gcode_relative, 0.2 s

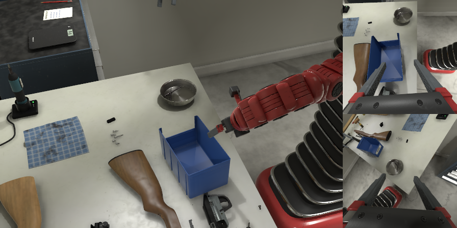R 634 -363 1218, 30 56 -77, 46 -79 -40, 80. L 629 301 1113, 12 -60 -79, -99 -17 -2, 80. Camera 983 1198 2043, -16 -73 -67, -97 26 -5

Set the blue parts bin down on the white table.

M2
